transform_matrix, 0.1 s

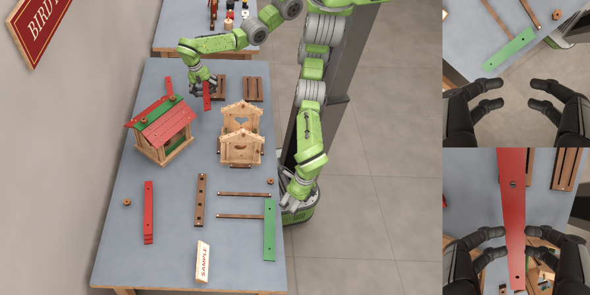R 399 -93 152, -29 4 -96, -94 16 29, 26, tips 18 -22 129, 18 20 130, -18 20 130, -18 -22 130. L 234 558 204, 0 1 -100, -82 -57 -1, 39, tips 18 28 131, 18 -27 131, -18 -27 130, -18 27 130. Base. Camera 629 1082 1254, -16 -60 -78, -97 23 1
right matrix: -0.170 -0.943 -0.288 0.399 -0.985 0.165 0.042 -0.093 0.008 0.291 -0.957 0.152; gripper: 0.026; thumb: 0.018 -0.022 0.129; index: 0.018 0.020 0.130; middle: -0.018 0.020 0.130; ring: -0.018 -0.022 0.130
left matrix: 0.566 -0.825 0.002 0.234 -0.825 -0.566 0.006 0.558 -0.004 -0.005 -1.000 0.204; gripper: 0.039; thumb: 0.018 0.028 0.131; index: 0.018 -0.027 0.131; middle: -0.018 -0.027 0.130; ring: -0.018 0.027 0.130
base: 0.000 0.000 0.000

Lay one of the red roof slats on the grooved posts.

right matrix: -0.203 -0.903 -0.379 0.384 -0.979 0.188 0.075 -0.033 0.003 0.386 -0.922 0.170; gripper: 0.011; thumb: 0.018 -0.018 0.127; index: 0.018 0.012 0.126; middle: -0.018 0.011 0.127; ring: -0.018 -0.011 0.126
left matrix: 0.566 -0.825 0.003 0.234 -0.825 -0.566 0.006 0.559 -0.004 -0.006 -1.000 0.204; thumb: 0.018 0.027 0.131; index: 0.018 -0.027 0.130; middle: -0.018 -0.028 0.130; ring: -0.018 0.027 0.131
